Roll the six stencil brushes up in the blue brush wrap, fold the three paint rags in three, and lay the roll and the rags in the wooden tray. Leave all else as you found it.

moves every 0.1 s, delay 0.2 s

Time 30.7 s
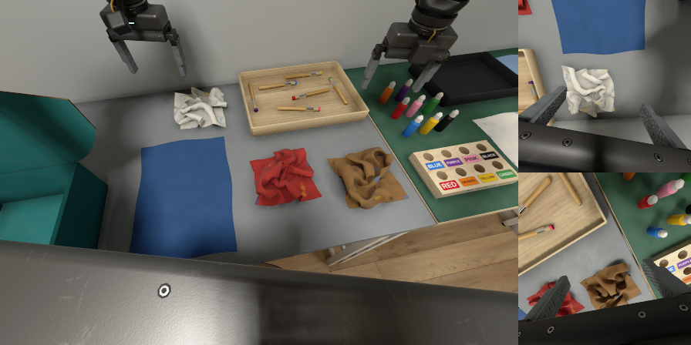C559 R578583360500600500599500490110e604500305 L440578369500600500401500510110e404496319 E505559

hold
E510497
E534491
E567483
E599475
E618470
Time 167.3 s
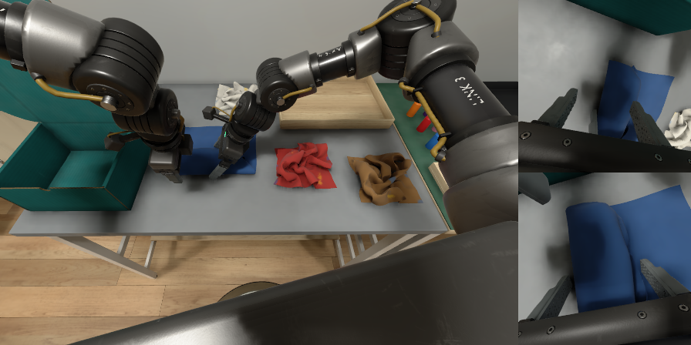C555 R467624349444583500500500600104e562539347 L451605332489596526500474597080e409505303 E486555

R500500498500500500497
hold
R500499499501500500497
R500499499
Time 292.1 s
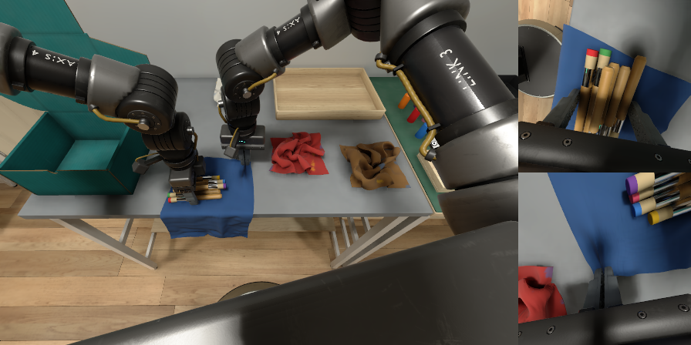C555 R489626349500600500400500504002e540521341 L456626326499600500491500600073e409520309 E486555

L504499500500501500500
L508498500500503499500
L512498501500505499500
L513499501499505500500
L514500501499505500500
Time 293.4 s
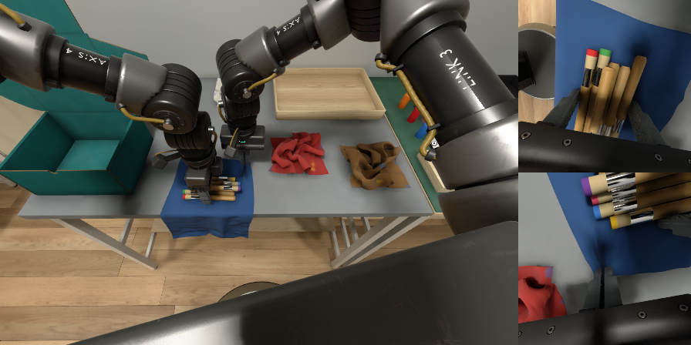C555 R489626349500600500400500504002e540521341 L467626326500600500505500600073e418520312 E486555

hold
hold
hold
hold
L500500500
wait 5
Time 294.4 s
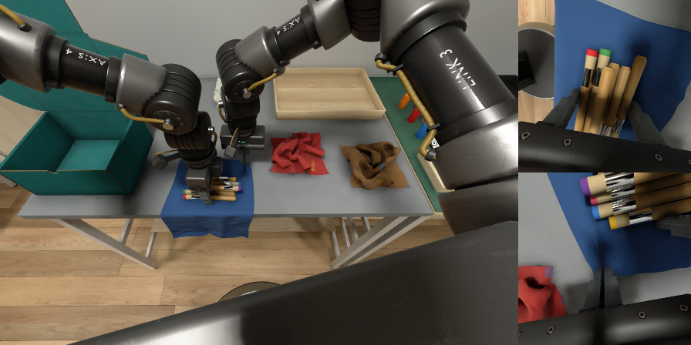C555 R489626349500600500400500504002e540521341 L467626326501600500505500600073e418520312 E486555

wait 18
L500500500500500500510
L500500500500500500508
hold
hold
hold
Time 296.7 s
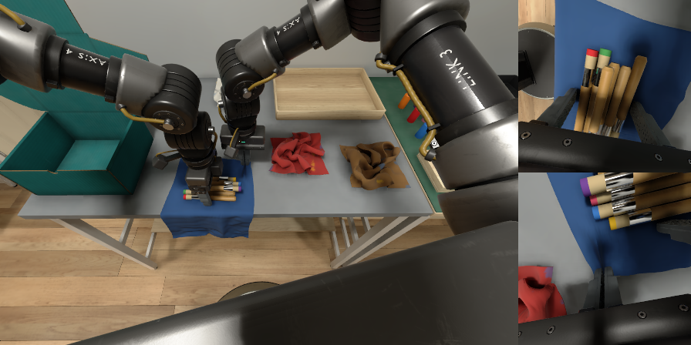C555 R489626349500600500400500504002e540521341 L467626326500600500505500600083e418520312 E486555

L500498500
L499494500
L499488500
L498484501
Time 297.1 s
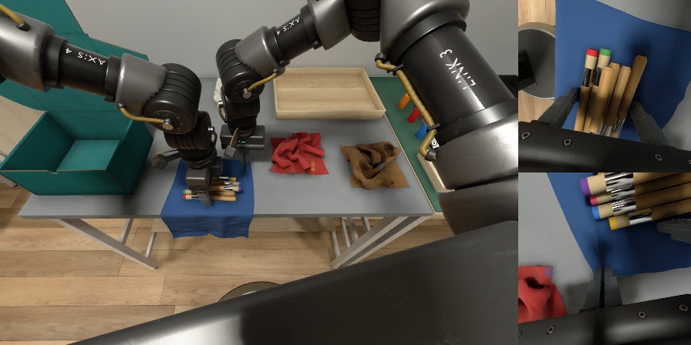C555 R489626349500600500400500504002e540521341 L467625326501600500505500600081e418520311 E486555

L498482500
L498481500
L498486500
hold
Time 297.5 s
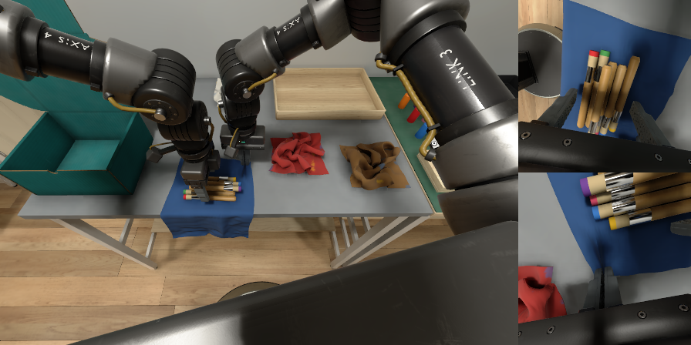C555 R489626349500600500400500504002e540521341 L466618326501600500505500600081e416515309 E486555

L500499500
hold
hold
L494500503500500500496
L488501507
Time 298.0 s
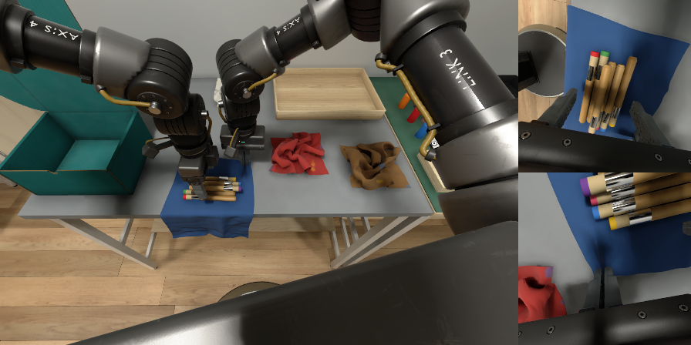C555 R489626349500600500400500504002e540521341 L466616326501600500505500600081e416513309 E486555

L481501510
L478502510500500500496e487499496
L477502511
L479501510500500500496
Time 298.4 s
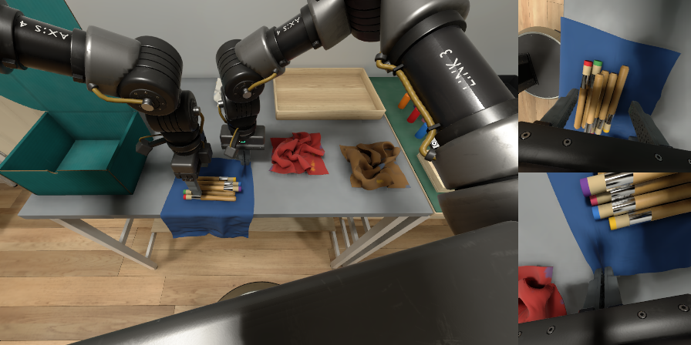C555 R489626349500600500400500504002e540521341 L459616329501600500505500600073e411514308 E486555

L481501509
L484501508500499500496
L487501506
L490501505500500501496
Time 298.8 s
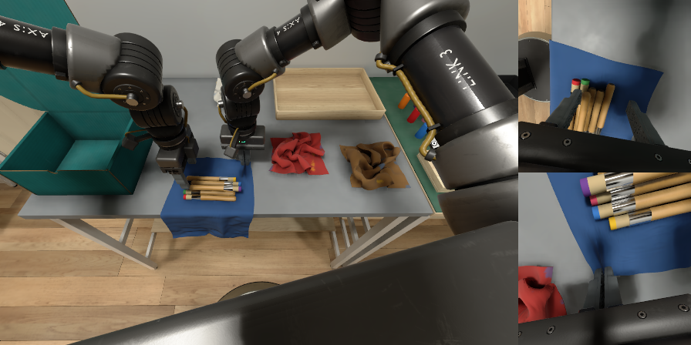C555 R489626349500600500400500504002e540521341 L452617333501600500504500600065e406514306 E486555

hold
L498500501500500500496
L500500500
L500500500500500500496
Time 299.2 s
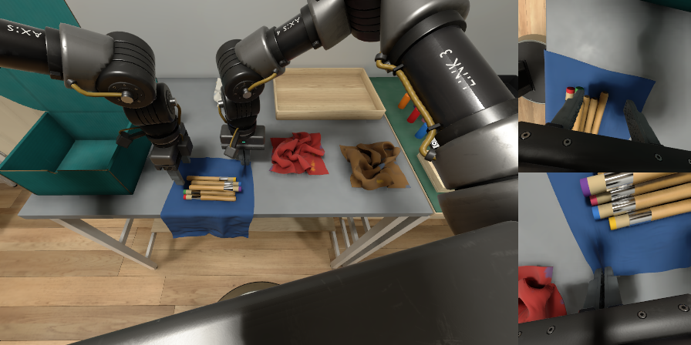C555 R489626349500600500400500504002e540521341 L449617334500600500504500600057e405514306 E486555

hold
L500500501500500500496
hold
L500500500500500500496
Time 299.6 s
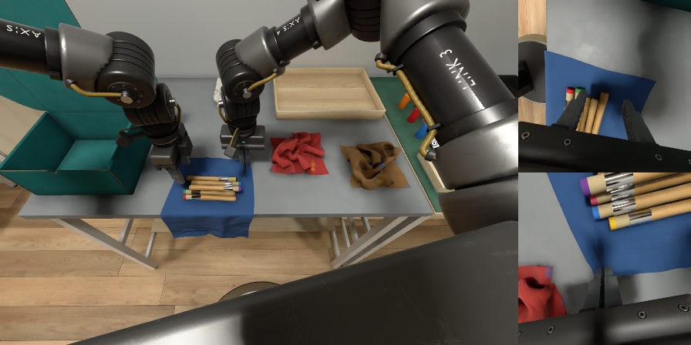C555 R489626349500600500400500504002e540521341 L449617334500600500504500600049e405514306 E486555

hold
L500500500500500500496
hold
L500500501500500500496
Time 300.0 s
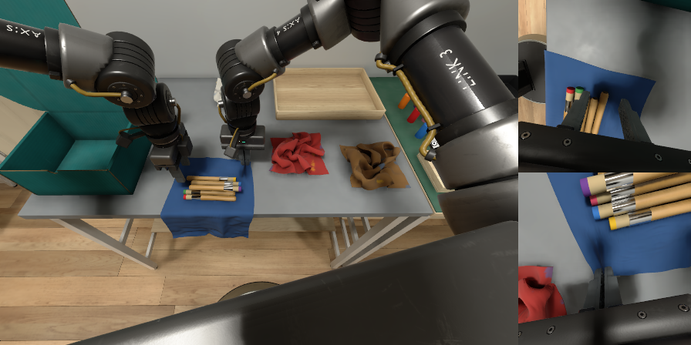C555 R489626349500600500400500504002e540521341 L449617334500600500504500600041e405514306 E486555

hold
L500501500500500500496
hold
L500500500500500500496
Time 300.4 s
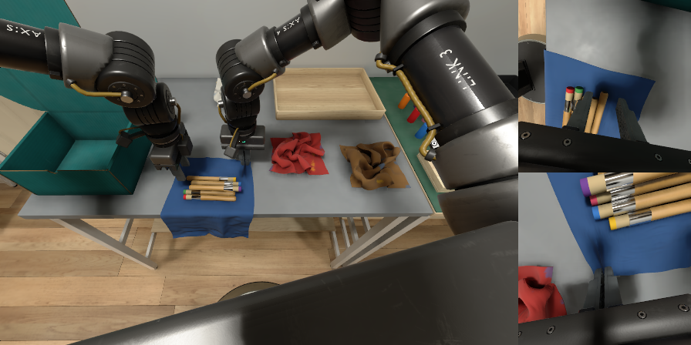C555 R489626349500600500400500504002e540521341 L449617334500600500504500600033e405514306 E486555

hold
L500500500500500500496
L500505500
L500511500
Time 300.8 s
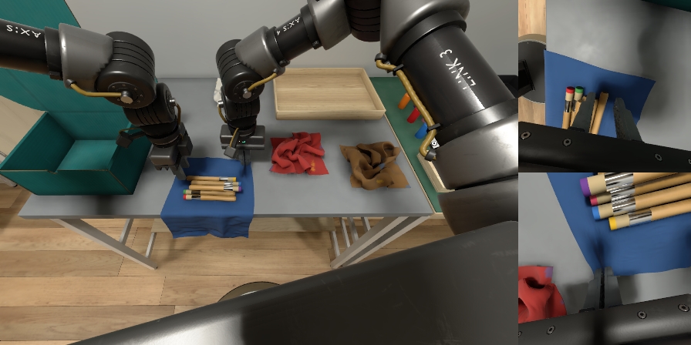C555 R489626349500600500400500504002e540521341 L449617334500600500504500600025e405514306 E486555

L500514501
L500514501
L500512500
L500510500
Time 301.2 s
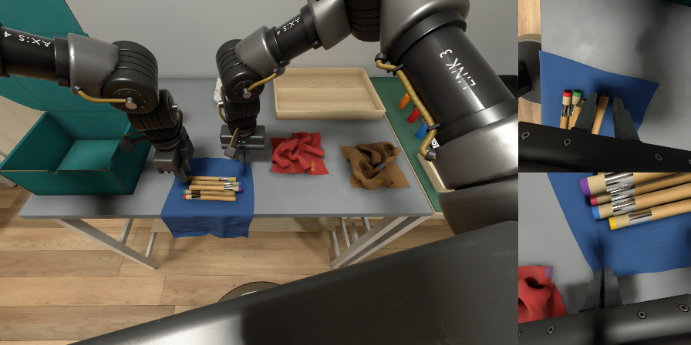C555 R489626349500600500400500504002e540521341 L449622334500600500504500600025e405518307 E486555

L501508500
L501506500
L500503500
hold
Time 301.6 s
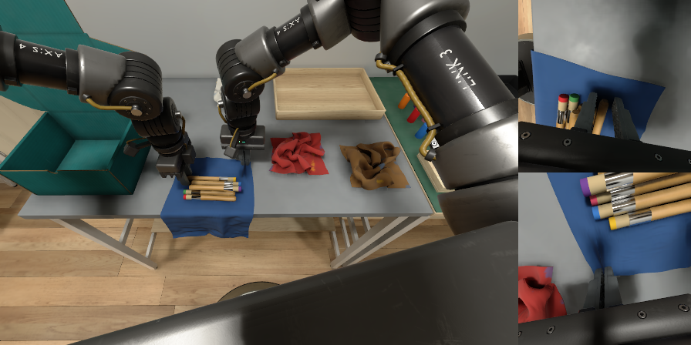C555 R489626349500600500400500504002e540521341 L449625334500600500504500600025e405520308 E486555

hold
hold
L500500501500500500496
hold
L500500500500500500496
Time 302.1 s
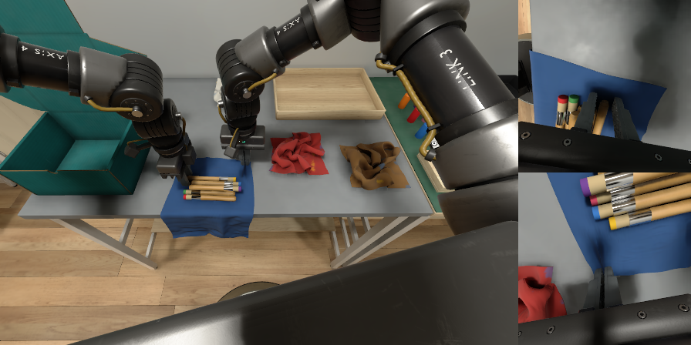C555 R489626349500600500400500504002e540521341 L449625334500600500504500600021e405521308 E486555

hold
L500500500500500500496
hold
L500501501500500500496
